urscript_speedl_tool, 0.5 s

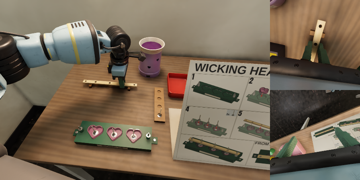R 437 142 -30, 0 100 0, -96 0 27, 110. L -56 422 421, 1 100 1, -10 1 -99, 17. Base. Head 16 48. Camera 451, 0 74 67, 100 0 0

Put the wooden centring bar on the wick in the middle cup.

speedl(in_tool([0.000, 0.000, 0.000, 0.00, 0.00, 0.00]), a=5) # right
rq_move(0) # right
speedl(in_tool([0.043, 0.125, -0.123, 0.00, 0.00, 0.00]), a=5) # left
rq_move(254) # left
set_base([0.000, 0.000, 0.000])
set_head([0.00, 0.00])
